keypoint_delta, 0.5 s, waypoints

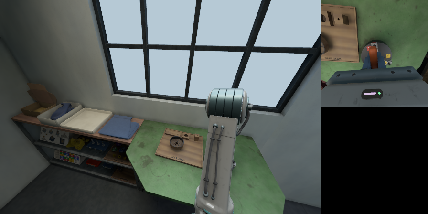R 391 571 523, 1 100 1, 99 -1 -15, 15. Base. Camera 736, 0 53 85, 100 0 0

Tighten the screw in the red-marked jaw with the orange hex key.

R500493499515500496486500504 B500500500
